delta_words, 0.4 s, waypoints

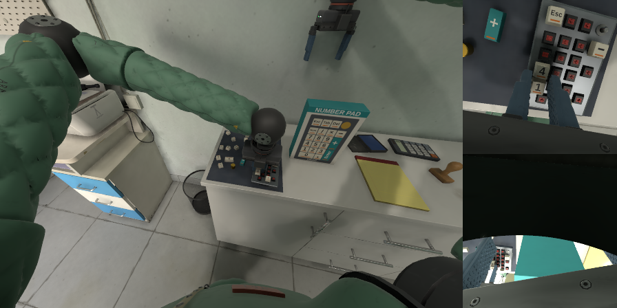R 327 139 637, 0 100 0, 99 0 11, 110. L 96 419 354, 5 98 20, 97 0 -25, 20. Camera 465, 0 70 71, 100 0 0

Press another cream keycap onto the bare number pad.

R right 0 tipaway 0 L up 9 cw 1 close 11
